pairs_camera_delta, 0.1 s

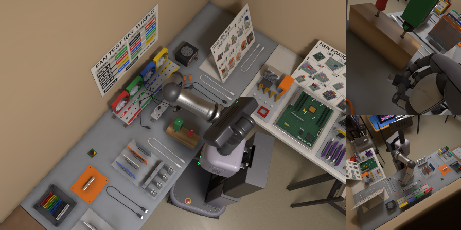R 33 -43 1699, 25 44 86, -43 85 -31, 2, tips 14 33 89, 15 56 93, 6 38 53, -8 36 46. Base. Camera 2443, 5 -36 -93

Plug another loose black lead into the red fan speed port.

position x=-22 y=-22 z=-67 rotation rx=+3.8 ry=-8.6 rz=+4.9 grip=-2 thumb thumb_x=+6 thumb_y=+26 thumb_z=-25 index index_x=+10 index_y=-36 index_z=-33 middle middle_x=+0 middle_y=+0 middle_z=+0 ring ring_x=+0 ring_y=+0 ring_z=+0 | base forward=+0 left=+0 turn_left=+0.0
